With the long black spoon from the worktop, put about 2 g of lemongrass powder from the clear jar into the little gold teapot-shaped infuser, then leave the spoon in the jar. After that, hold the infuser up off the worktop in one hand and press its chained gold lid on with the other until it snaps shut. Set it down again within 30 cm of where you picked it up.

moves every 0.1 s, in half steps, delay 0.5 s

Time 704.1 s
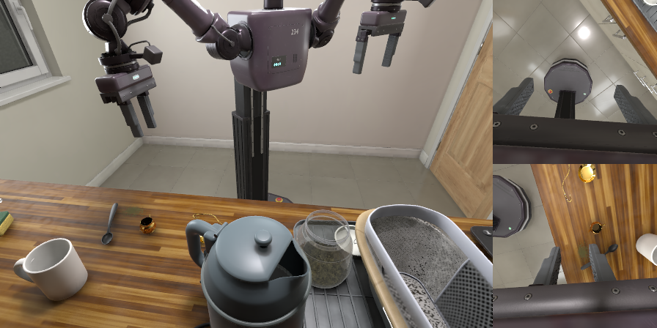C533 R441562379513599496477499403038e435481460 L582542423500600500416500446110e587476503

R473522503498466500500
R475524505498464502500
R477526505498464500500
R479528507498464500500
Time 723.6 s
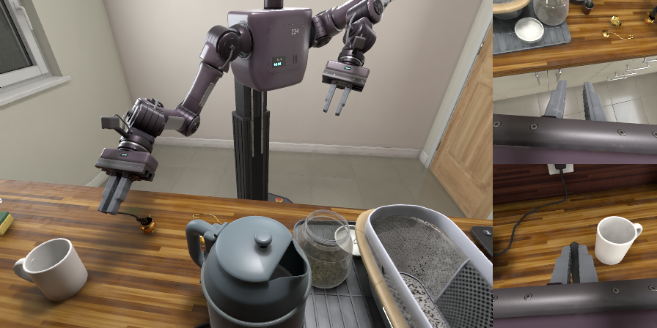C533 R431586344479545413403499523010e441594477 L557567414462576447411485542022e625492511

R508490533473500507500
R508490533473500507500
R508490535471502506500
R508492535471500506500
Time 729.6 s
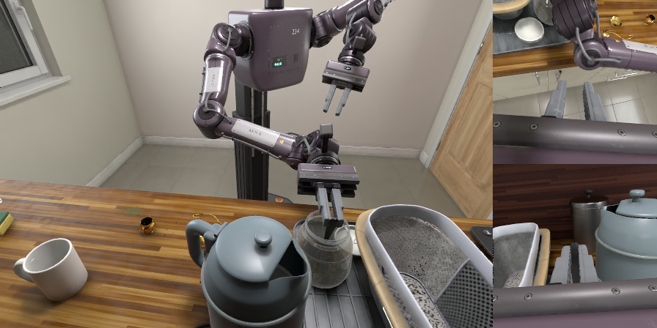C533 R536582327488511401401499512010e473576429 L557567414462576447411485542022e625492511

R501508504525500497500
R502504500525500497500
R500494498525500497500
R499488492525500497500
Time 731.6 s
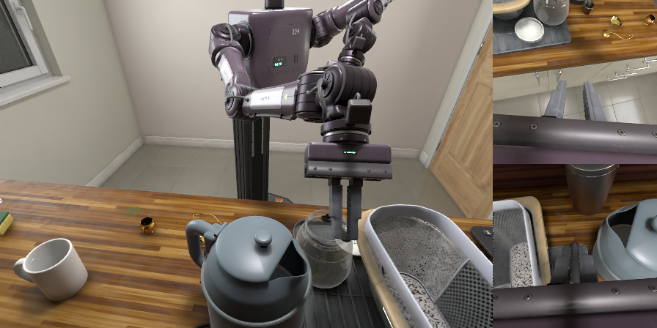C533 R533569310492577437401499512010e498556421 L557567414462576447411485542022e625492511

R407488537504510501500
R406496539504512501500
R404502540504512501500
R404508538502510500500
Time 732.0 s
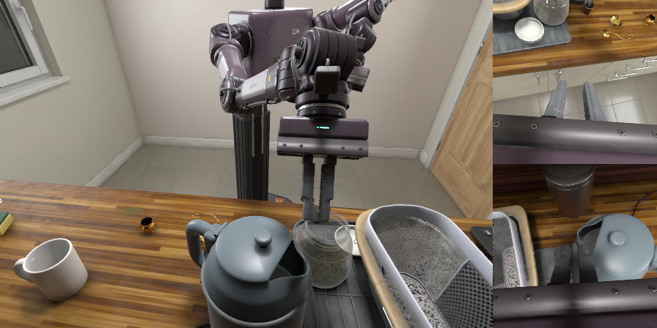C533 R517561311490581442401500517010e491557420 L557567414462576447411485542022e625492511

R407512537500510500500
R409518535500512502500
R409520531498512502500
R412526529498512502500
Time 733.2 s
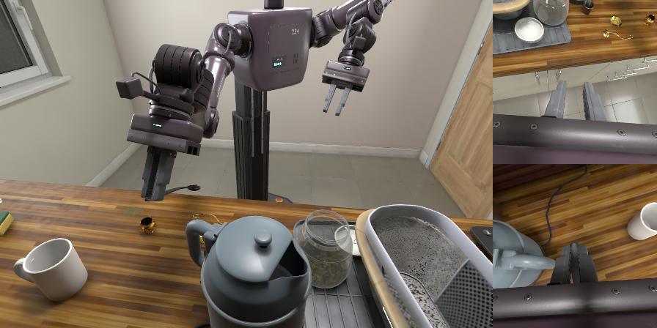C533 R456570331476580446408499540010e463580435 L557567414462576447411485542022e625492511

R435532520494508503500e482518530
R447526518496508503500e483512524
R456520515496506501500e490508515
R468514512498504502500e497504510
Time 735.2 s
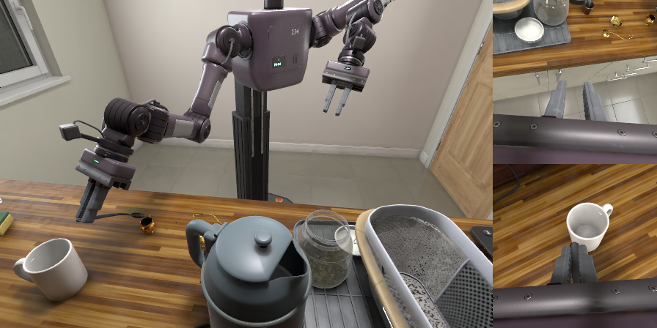C533 R420589340462572442416499554010e455591451 L557567414462576447411485542022e625492511

R510486519480500514500
R513482522478500513500
R515482522478500515500
R513484522478500515500
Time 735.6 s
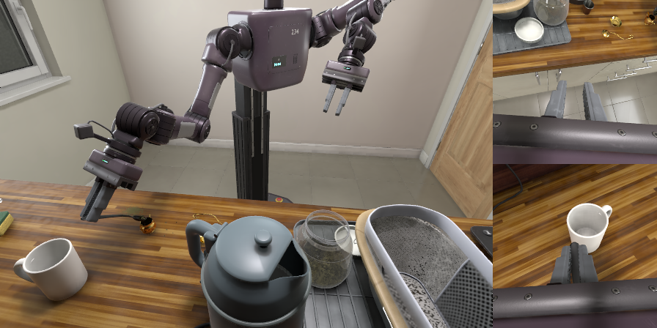C533 R421590342458564436416499554010e453594458 L557567414462576447411485542022e625492511

R513484524478500513500
R513484524480500514500
R513484522480500514500
R515486522480500514500
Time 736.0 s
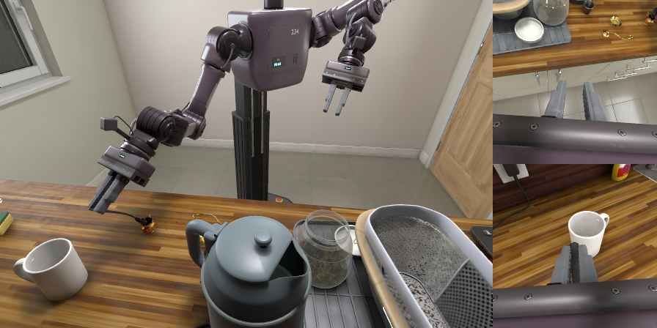C533 R424587346452548427416498554010e446595469 L557567414462576447411485542022e625492511

R515488524480500514500
R515490524480500512500
R515490524480500512500
R515490526480500514500
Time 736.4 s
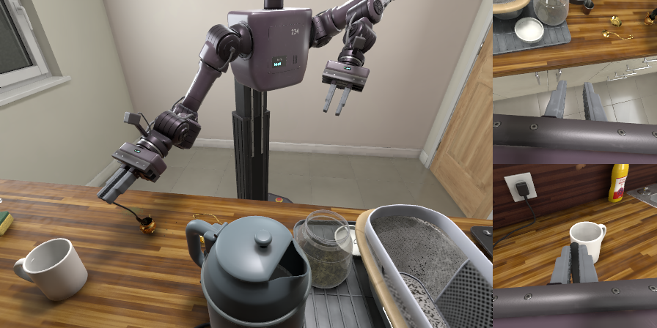C533 R426584351448531420416498554010e438592477 L557567414462576447411485542022e625492511

R515492526480500514500
R515494526480500514500
R515494526480500514500e501502506
R517494526480500514500e501502504
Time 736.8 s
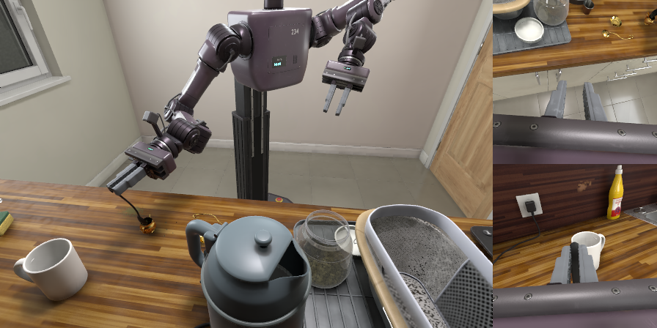C533 R430582355446513417416498554010e434590481 L557567414462576447411485542022e625492511

R517496526480500512500
R517498526480500512500
R517498526480500512500
R513496522485500510500
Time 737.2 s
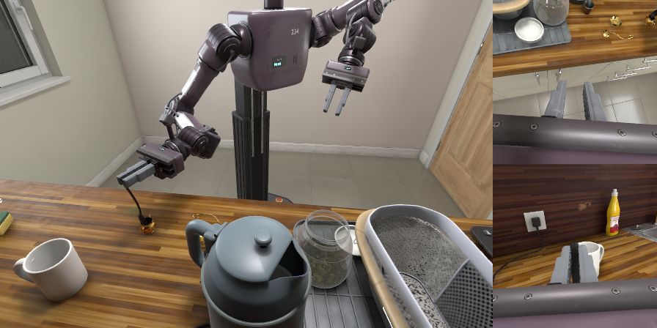C533 R433581361446495416416498554010e434591484 L557567414462576447411485542022e625492511

R510492517489500509500
R503484508
R498478502500500498500
R496474498504500497500
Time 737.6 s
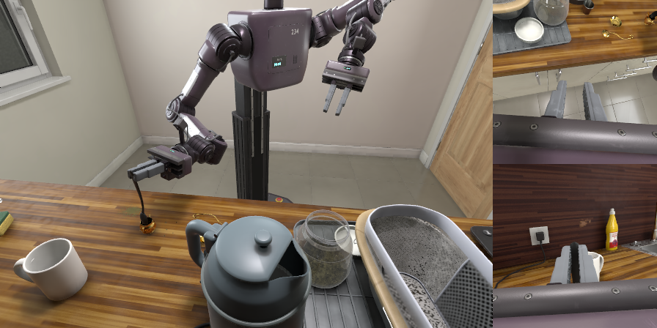C533 R437581366447478418416498555010e436592486 L557567414462576447411485542022e625492511

R499474496506500497500
R503474492506498497500
R513474490507492495500
R534474484509484495500e481484490
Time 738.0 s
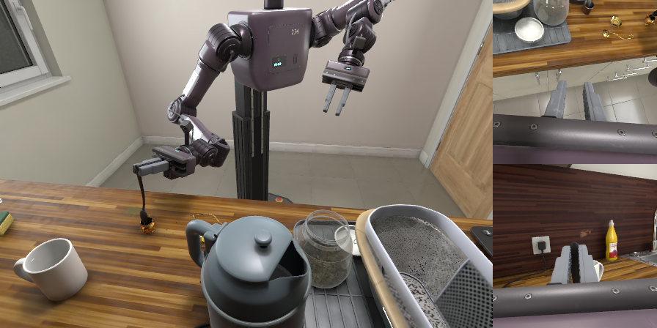C533 R437578367448473419416498555010e436592487 L557567414462576447411485542022e625492511

R555474477511476495500e478480485
R570474471513470494500e480480483
R576474469513468494500e480478479
R581474468513468494500e481478473
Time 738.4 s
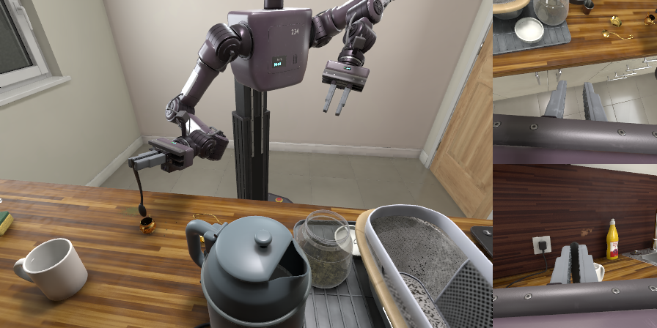C533 R438573365449479417415498553010e434591486 L557567414462576447411485542022e625492511

R583474466513468494500e486480470
R585474466513470496500e495484463
R587474467512472498500e502488454
R589474465510476497500e509492445
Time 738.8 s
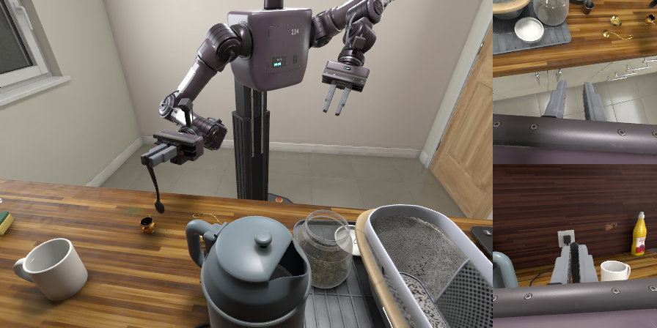C533 R453567358467489406406498534010e429586482 L557567414462576447411485542022e625492511

R589474465510478497500e518496438
R591474465510480499500e526496435
R593474465508482501500e535498430
R595474466508486501500e546498425
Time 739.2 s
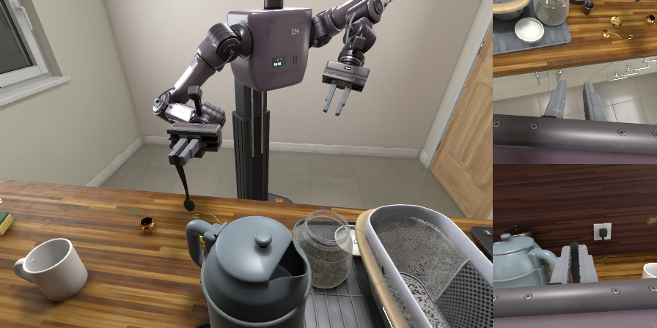C533 R471562350488499401401499512010e428583474 L557567414462576447411485542022e625492510

R595474466508488501500e556498424
R597472464506490503500
R597476464505490505500
R595480466506490503500
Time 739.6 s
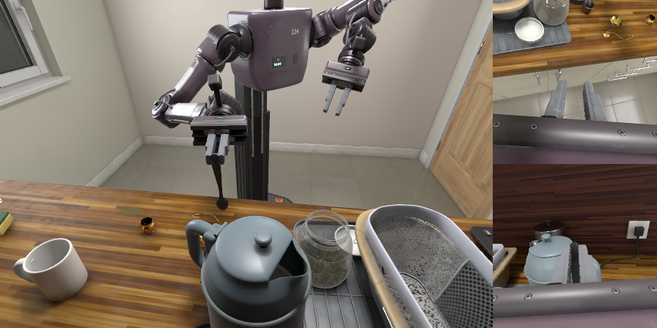C533 R491557342502506400400499498010e433582460 L557567414462576447411485542022e625492511

R591484469506490503500
R584492472506490501500
R580496476506490501500
R571500479506490499500
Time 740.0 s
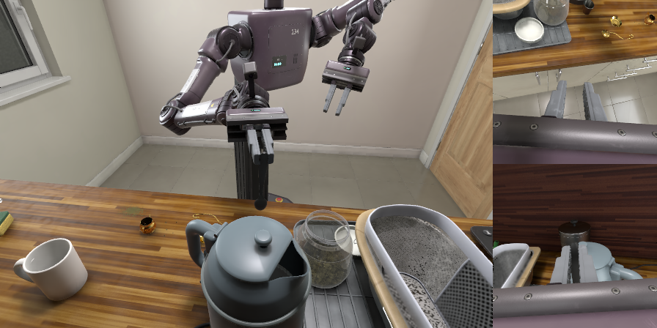C533 R512552333510512401401497490010e446581444 L557567413462576447411485542022e625492511

R559502483504490499500
R539502491502492498500
R523500497502494500500
R510498501
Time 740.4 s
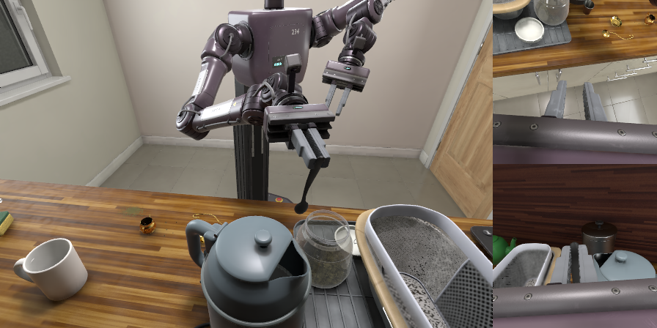C533 R531551326516517403401497483010e462580435 L557567414462576447411485542022e625492511

hold
hold
hold
R499506504
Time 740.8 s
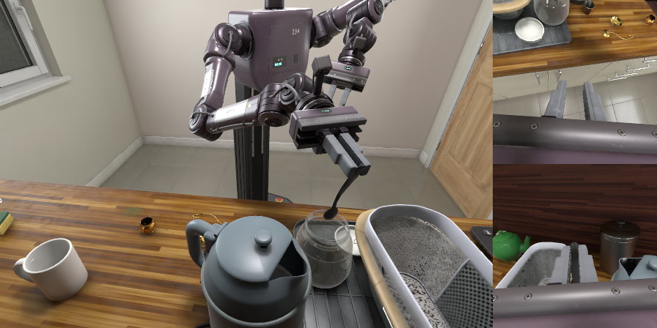C533 R540552322522520404403498477010e469579433 L557567413462576447411485542022e625492511

R499518506498500498500
R499536508496502498500
R499552508494500499500
R497564510492500499500e480510514
R497572512492500499500e482512516
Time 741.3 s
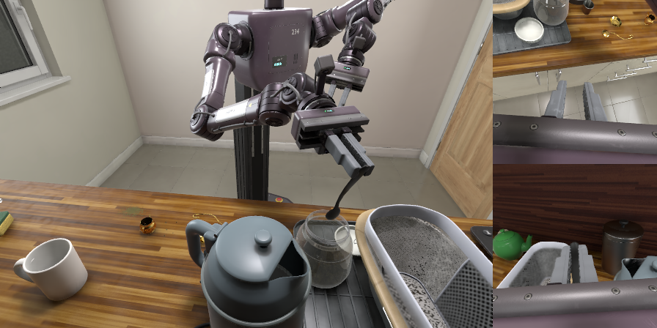C533 R540552322522520405403498477010e469580433 L557567414462576447411485542022e625492511

R498568512490500497500e490514517
R498560514488500497500
R498550516488500498500
R498542516488500498500
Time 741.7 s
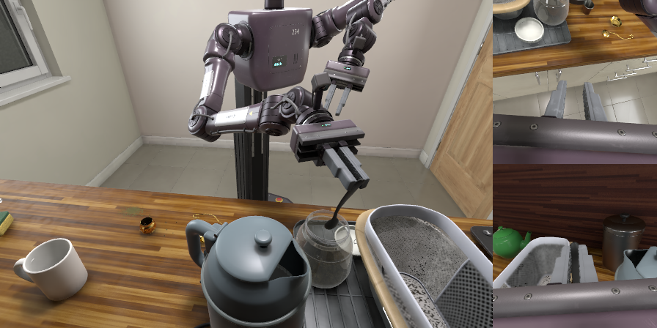C533 R540561323522517404403498477010e465582436 L557567414462576447411485542022e625492511

R499534510496500499500
R499528506506500501500
R501520504516500502500
R502516502522500505500
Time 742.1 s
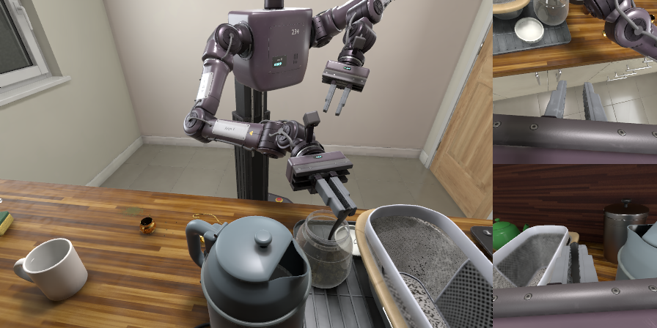C533 R539576325523509403403498477010e462585440 L557567414462576447411485542022e625492511

R501510504524500505500
R499508508524500505500
R499508510522500505500
R499508508522500505500
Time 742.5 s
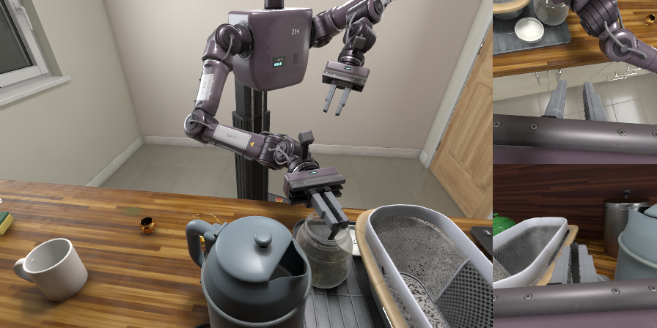C533 R539584327523509403403499477010e462587442 L557567414462576447411485542022e625492511

R499506506523500507500
R500502502525500507500
R502496496524500505500
R503490490524500505500
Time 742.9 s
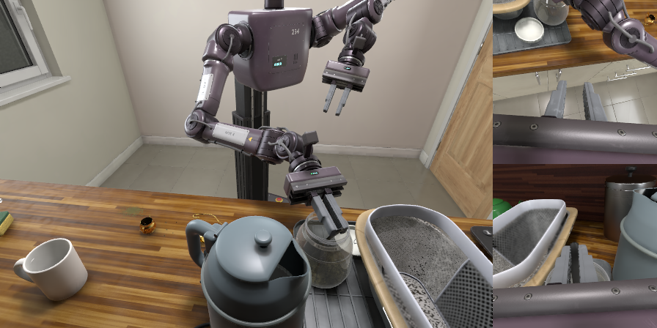C533 R539587327522527406403499477010e463587441 L557567414462576447411485542022e625492511

R504486484524500505500
R504484480522500505500
R504484480522500505500
R505482478520500504500
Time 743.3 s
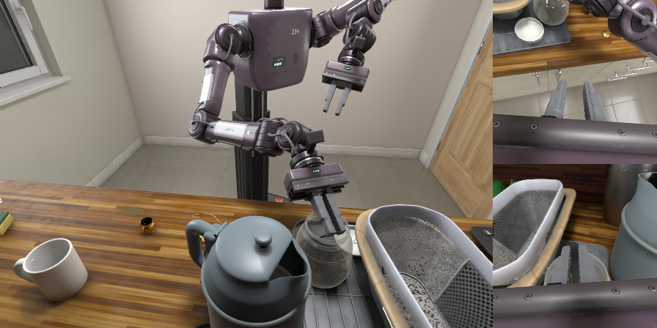C533 R539588327520544413403499477010e469587440 L557567414462576447411485542022e625492511

R507474475518500504500
R510466471516500504500
R510456471514502504500
R507450473514500504500
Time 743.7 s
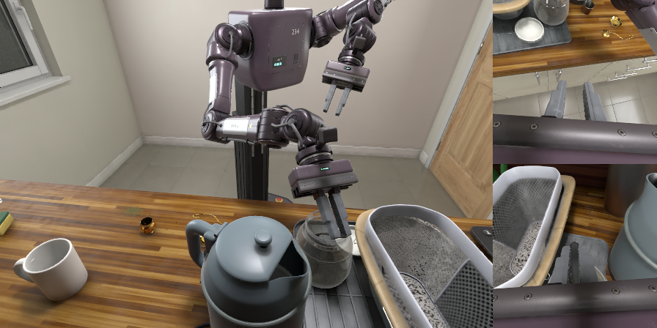C533 R540586323518559422403499477010e481583435 L557567414462576447411485542022e625492511

R503444474512500503500
R499440480510500501500
R483444488510504501500
R462450497510506503500
